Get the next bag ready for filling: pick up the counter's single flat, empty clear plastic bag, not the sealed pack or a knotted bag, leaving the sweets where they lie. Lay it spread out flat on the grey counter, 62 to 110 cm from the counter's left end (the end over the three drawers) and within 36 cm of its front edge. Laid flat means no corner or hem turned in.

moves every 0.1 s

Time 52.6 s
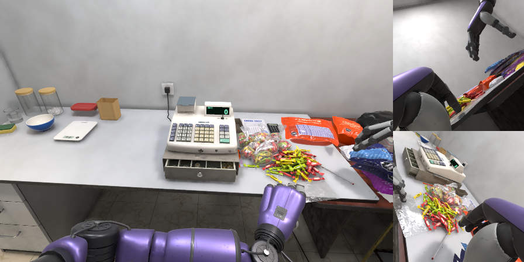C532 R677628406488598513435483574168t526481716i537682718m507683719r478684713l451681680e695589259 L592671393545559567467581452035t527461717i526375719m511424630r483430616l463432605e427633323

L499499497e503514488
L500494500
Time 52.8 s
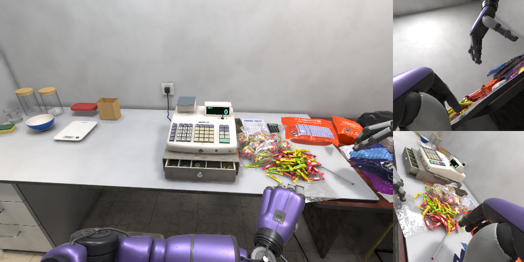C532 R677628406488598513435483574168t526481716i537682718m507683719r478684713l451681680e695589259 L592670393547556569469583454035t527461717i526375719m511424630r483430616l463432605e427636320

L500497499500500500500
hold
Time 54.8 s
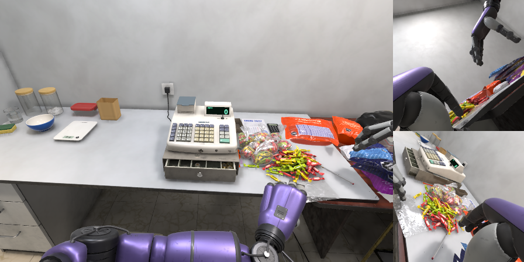C532 R677628406488598513435483574168t526481716i537682718m507683719r478684713l451681680e695589259 L593667394547556568469583454015t527448718i527388720m511424630r483430616l463432605e427635321

L500496500t500495500i501506500
L500496500t500495500i501506500
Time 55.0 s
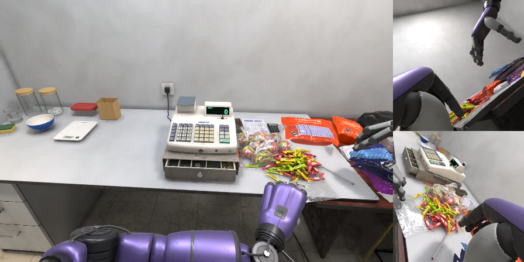C532 R677628406488598513435483574168t526481716i537682718m507683719r478684713l451681680e695589259 L593666395547556568469583454010t527445718i528392720m510424630r483430616l463432605e427635321

L500496499t500495500i501506500
L500496499t499495500i500506500
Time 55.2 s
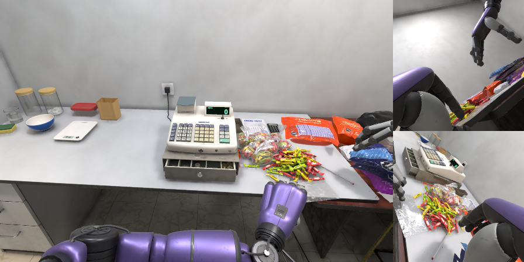C532 R677628406488598513435483574168t526481716i537682718m507683719r478684713l451681680e695589259 L593666394547556568469583454005t527442718i529396720m510424630r483430616l463432605e427635321

L500495499t499495500i500506500
Lt499495500i500506500
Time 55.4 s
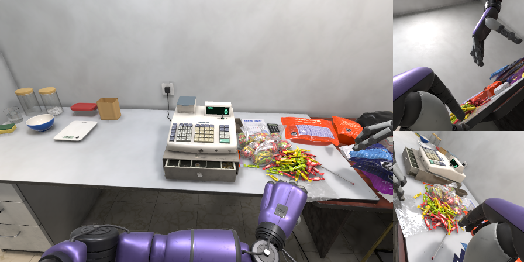C532 R677628406488598513435483574168t526481716i537682718m507683719r478684713l451681680e695589259 L593665395547556568469583454000t526438718i528399720m510424630r483430616l463432605e427635321

L500496499t500495500i500506500m501500500
L500496499t500495500i500506500
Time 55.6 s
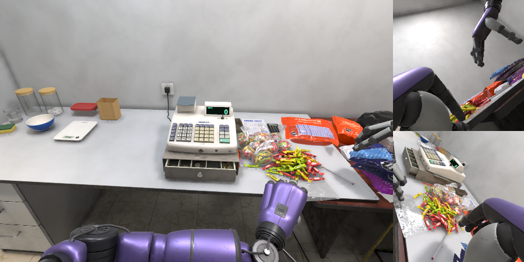C532 R677628406488598513435483574168t526481716i537682718m507683719r478684713l451681680e695589259 L593665395547556568469583454000t526436718i528402720m510424630r483430616l463432605e427635321

L500495499t500495500i500507500
L500496499t500495499i501507499
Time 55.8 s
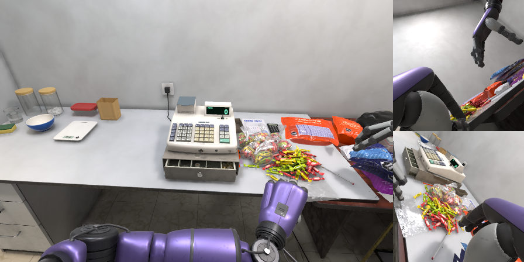C532 R677628406488598513435483574168t526481716i537682718m507683719r478684713l451681680e695589259 L593664395547556568469583454000t526433718i528406721m511424630r483430616l463432605e427635322

L500496499t500494500i501507499
L500496499t500496499i500503499
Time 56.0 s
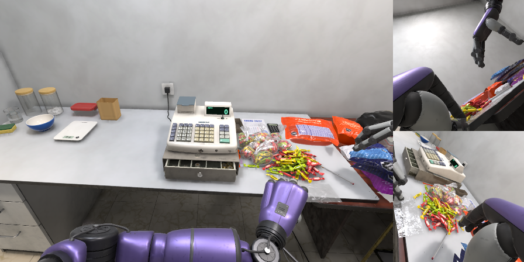C532 R677628406488598513435483574168t526481716i537682718m507683719r478684713l451681680e695589259 L593663395547556568469583454000t526433719i529407721m511424630r483430616l463432605e427634322

L499495499t501494498i501508498m500500499r500500499l501500499e502495503
L499495499t501488496i502513496m500500495r500500495l501499496
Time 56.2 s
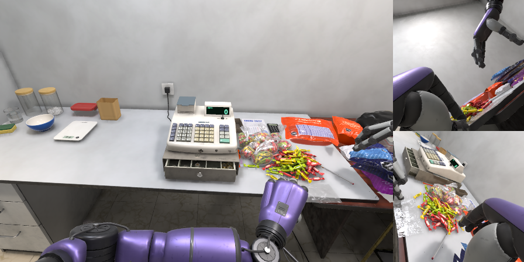C532 R677628406488598513435483574168t526481716i537682718m507683719r478684713l451681680e695589259 L593663395547556568469583454000t526434719i529408720m511424630r483430616l463432604e426634322

Lt502484495i503515495m500501494l501499495
Lm500500494r500500495l501499496
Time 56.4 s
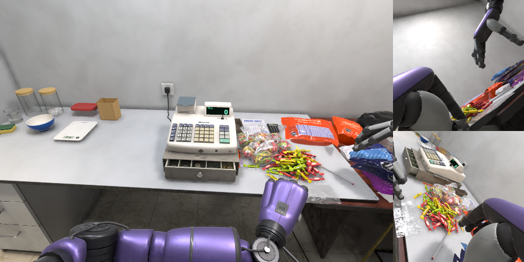C532 R677628407488598513435483574168t526481716i537682718m507683719r478684713l451681680e695589259 L593662395547556568469583454000t526433718i529408720m511424625r483430612l463431601e426633323

Lm500500494r500500495l501499496
Li502515495m500500494r500499495l501499496
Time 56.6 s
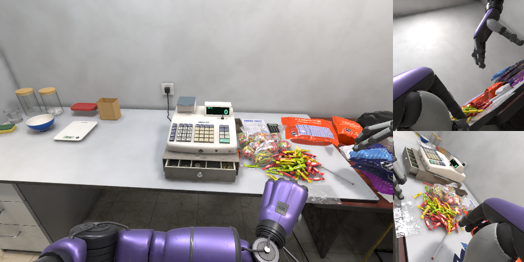C532 R677628406488598513435483574168t526481716i537682718m507683719r478684713l451681680e695589259 L593662395547556568469583454000t527433718i530408720m511424620r483430608l463430597e426633323

L500499498m500500495r500499495l501499496
Lm500500495r500499495l500499496
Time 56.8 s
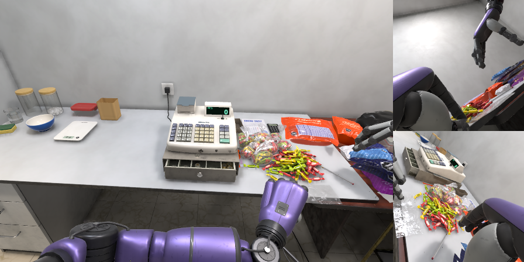C532 R677628407488598513435483574168t526481716i537682718m507683719r478684713l451681680e695589259 L593662394547556568469583454000t526433718i529408720m511424617r483429605l463429595e426634323

Lm500500495r499499495l500499496
Lm500499495r499499495l500499496
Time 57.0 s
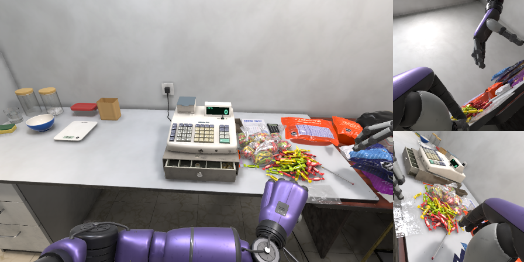C532 R677628407488598513435483574168t526481716i537682718m507683719r478684713l451681680e695589259 L593662394547556568469583454000t526433718i529408720m511424613r483429602l462428592e426634322

L500494500500500501500m500498497r499498497l500499497
L501485501498501502500m500498498r500498498l500499498
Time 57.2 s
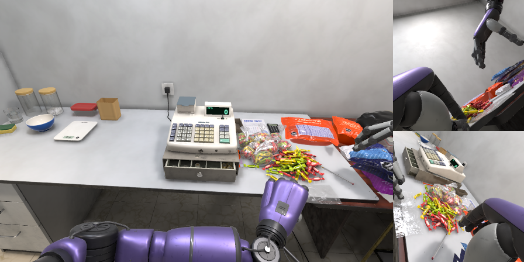C532 R677628406488598513435483574168t526481716i537682718m507683719r478684713l451681680e695589259 L593661395547556568468583454000t526433718i529408720m511423611r483428599l462428590e426633323

L502473503496501503500m500498498r500497498l500499499e500483514
L503462504494502504500e500474521
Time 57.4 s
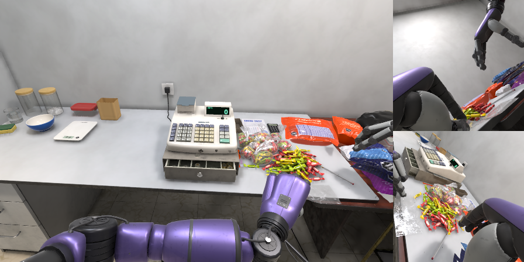C532 R677628406488598513435482574168t526481716i537682718m507683719r478684713l451681680e695589259 L593655395546559566466580451000t526433718i529408720m511421610r483426598l461427589e426630325

L504454505493502506500r499498499e501466524
L505450506492503507500e503460526
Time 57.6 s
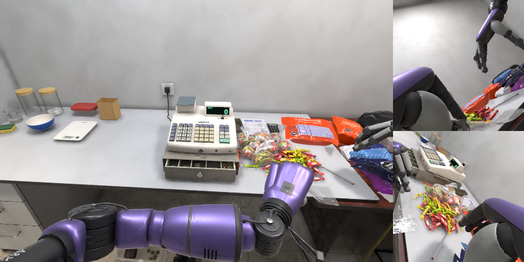C532 R677628406488598513435482574168t526481716i537682718m507683719r478684713l451681680e695589259 L594646397544565562462576447000t526433718i529408720m511421609r482425598l461427589e426624330

L505448506492503506500e504456526
L505448506492503506500e505454525
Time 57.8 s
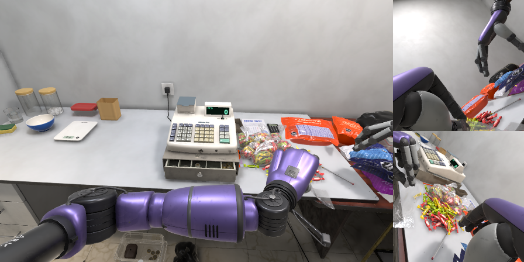C532 R677628406488598513435482574168t526481716i537682718m507683719r478684713l451681680e695589259 L595635398542570557458571444000t526433718i529408720m511421609r482425598l461427589e427615336

L505448506492503506500e507453522
L505448506492503506500t501485496e508451520
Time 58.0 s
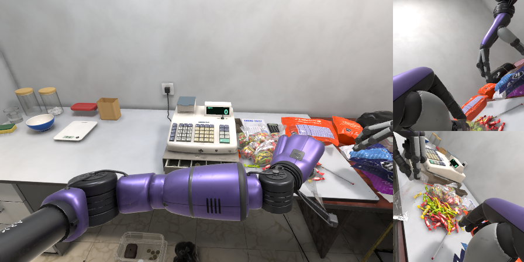C532 R677628406488598513435482574168t526481716i537682718m507683719r478684713l451681680e695589259 L596625399540576552453565440000t526433718i529408720m511421609r482425598l461427589e428604341

L504449506492502506500e509451517
L504452506493502506500e509454514
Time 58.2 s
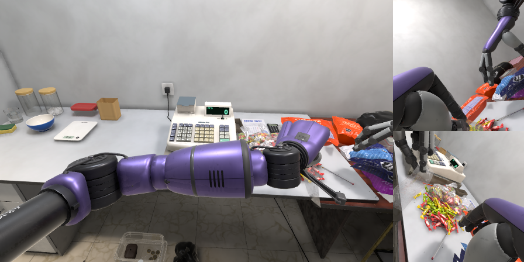C532 R677628407488598513435482574168t526481716i537682718m507683719r478684713l451681680e695589259 L597615400537581546449559437000t526432718i529407721m511421609r482425598l461427589e430593345

L504459505494502505500e507456511
L503468503496502503500e504456510
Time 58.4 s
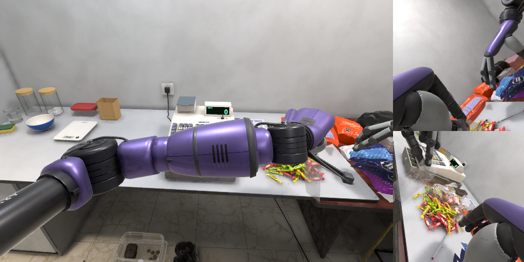C532 R677628406488598513435483574168t526481716i537682718m507683719r478684713l451681680e695589259 L598607401535584542446554436000t526432718i529407721m511421609r482425598l461427589e432583347

L501479501498501501500e500467507
L499491500499500500500
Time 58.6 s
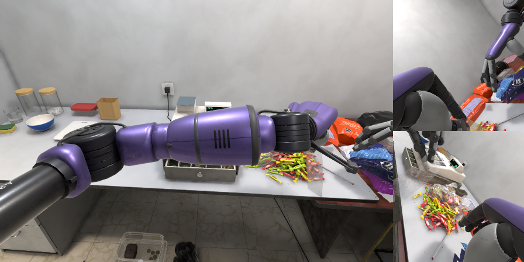C532 R677628406488598513435482574168t526481716i537682718m507683719r478684713l451681680e695589259 L598604402534585540445553435000t526432718i529407721m511421609r482425598l461427589e432574349

L499499500
hold
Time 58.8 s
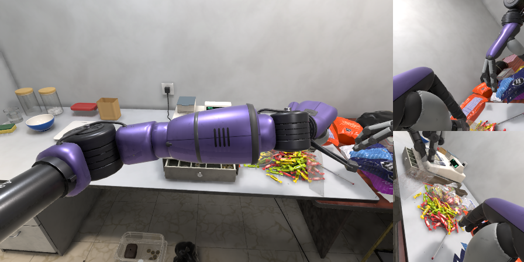C532 R677628406488598513435483574168t526481716i537682718m507683719r478684713l451681680e695589259 L598604402534585540445553435000t526432718i529407721m511421609r482425598l461427589e432573349

hold
hold
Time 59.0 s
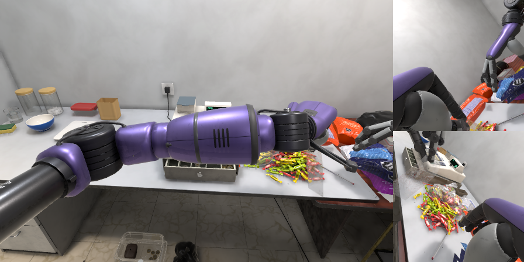C532 R677628406488598513435483574168t526481716i537682718m507683719r478684713l451681680e695589259 L598604402534585540445553435000t526432718i529407721m511421609r482425598l461427589e432573349

hold
hold
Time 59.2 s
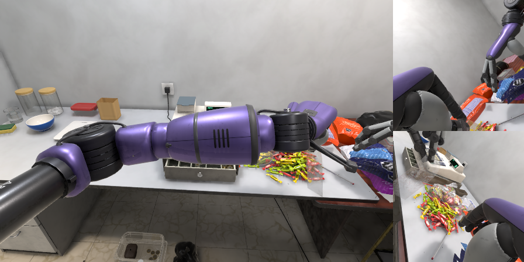C532 R677628406488598513435483574168t526481716i537682718m507683719r478684713l451681680e695589259 L598604402534585541445553435000t526432718i529407721m511421609r482425598l461427589e432573349

hold
L491495500e490493503
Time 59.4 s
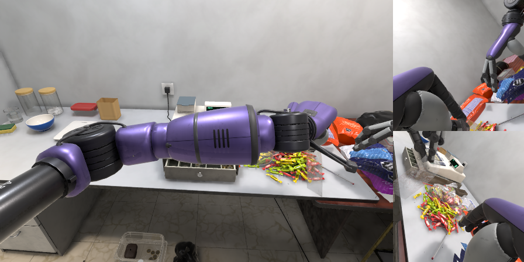C532 R677628406488598513435483574168t526481716i537682718m507683719r478684713l451681680e695589259 L598604402534585540445553435000t526432718i529407721m511421609r482425598l461427589e432573349

L481491502501500499500e479491505
L467485506502501499500e466492507
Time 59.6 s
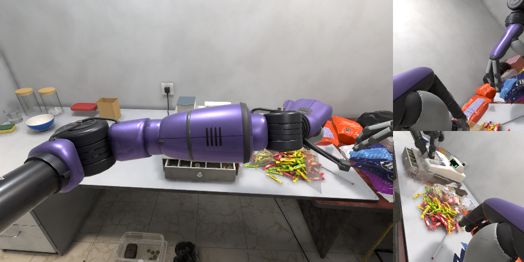C532 R677628406488598513435482574168t526481716i537682718m507683719r478684713l451681680e694589259 L593601403535584542446555436000t526432718i529407721m511421609r482425598l461427589e428571350

L457483508501501499500e455498506
L446479511501502499500e444498505
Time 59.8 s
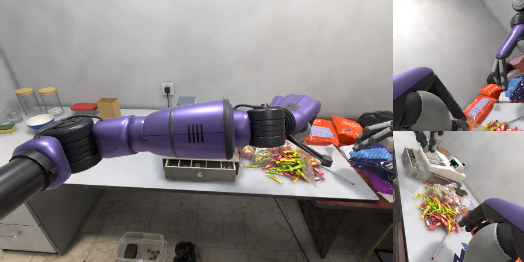C532 R677628406488598513435483574168t526481716i537682718m507683719r478684713l451681680e694589259 L583597405537582543447557437000t526432718i529407721m511421609r482425598l461427589e419570352

L439476512501502499500e437494503
L434475513501501499500e433492500
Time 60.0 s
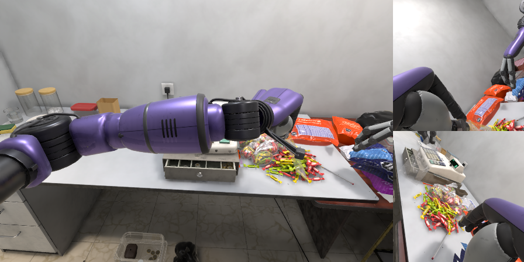C532 R677628406488598513435482574168t526481716i537682718m507683719r478684713l451681680e695589259 L570592408539581545447559439000t526432718i529407721m511421609r482425598l461427589e405569352

L434475513501501499500e433492496
L434479514500501499500e433492492
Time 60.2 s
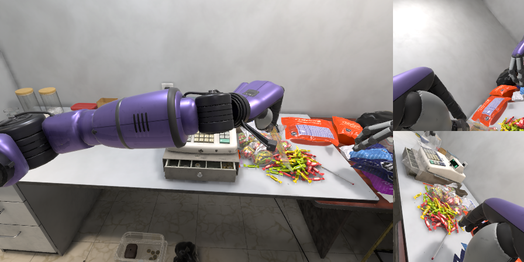C532 R677628406488598513435483574168t526481716i537682718m507683719r478684713l451681680e694589259 L556587410541579546448561441000t526432718i529407721m511421609r482425598l461427589e390568352

L433483514500501500500e436490489
L432487514e436491485
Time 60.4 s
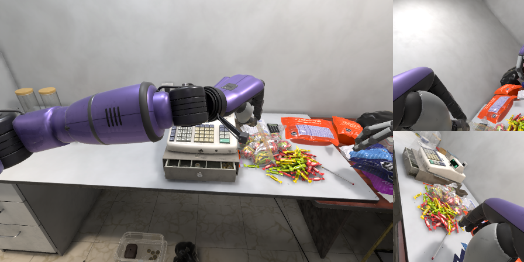C532 R677628406488598513435483574168t526481716i537682718m507683719r478684713l451681680e695589259 L542583414542578547448562442000t526432718i529407721m511421609r482425598l461427589e376566349

L431491513499500501500e438492481
L430494513499500500500e439493477
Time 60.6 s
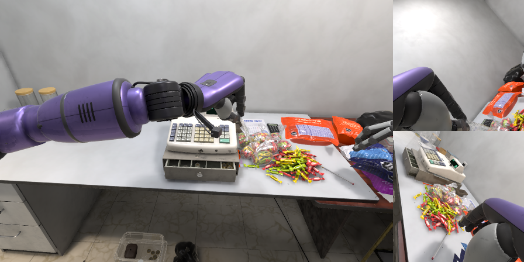C532 R677628406488598513435483574168t526481716i537682718m507683719r478684713l451681680e694589259 L531582416542578547448563442000t526432718i529407721m511421609r482425598l461427589e362565345

L430497513e441493474
L430499514e445492472
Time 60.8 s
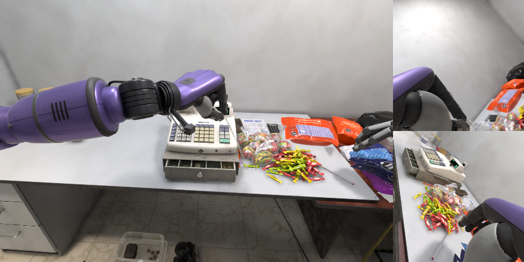C532 R677628406488598513435483574168t526481716i537682718m507683719r478684713l451681680e695589259 L513582419543578547448563442000t526432718i529407721m511421609r482425598l461427589e349564339

L430499515e448490470
L430500514e453488469
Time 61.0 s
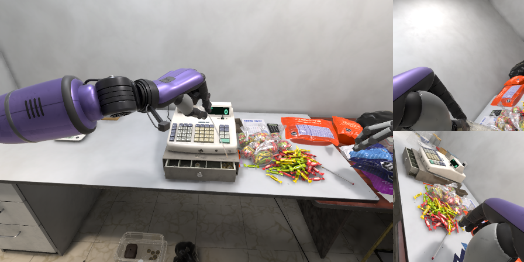C532 R677628406488598513435483574168t526481716i537682718m507683719r478684713l451681680e694589260 L502581422542578547448563442000t526432718i529407721m511421609r482425598l461427589e336562332

L429499513e455488467
L429499513e460485467
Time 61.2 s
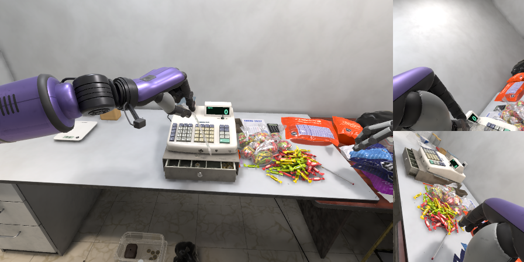C532 R677628406488598513435483574168t526481716i537682718m507683719r478684713l451681680e695589260 L484581425542578547448563442000t526432718i529407721m511421609r482425598l461427589e325560324

L430501514e465483468
L431503518e472483471
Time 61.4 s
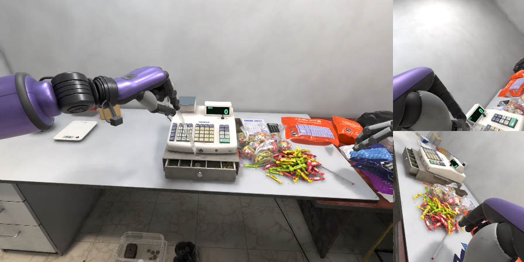C532 R677628406488598513435483574168t526481716i537682718m507683719r478684713l451681680e695589259 L469582429542578546448563442000t526432718i529407721m511421609r482425598l461427589e316557315

L433508522e476482474
L437515529
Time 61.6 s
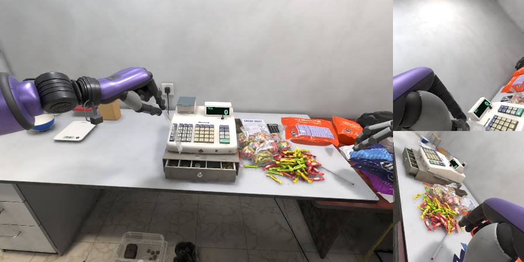C532 R677628407488598513435482574168t526481716i537682718m507683719r478684713l451681680e695589260 L459583432542578546447563443000t526432718i529407721m511421609r482425598l461427589e310553308

L445522532
L462518529
